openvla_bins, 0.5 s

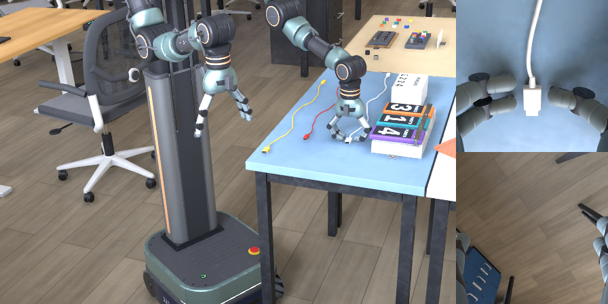R -12 -73 1499, 7 89 45, 81 -31 49, 126, tips 0 -75 146, 12 74 147, -12 74 147. L 378 -37 1881, 7 89 45, 88 15 -44, 28, tips 0 23 129, 12 -22 131, -12 -22 131. Base. Camera 839, -7 -89 -45

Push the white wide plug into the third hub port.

128 128 128 128 128 128 255 128 128 128 128 128 128 128 128 128 128 130 128 128 128 128 42 128 124 128 128 133 127 128 133 127 128 128 128
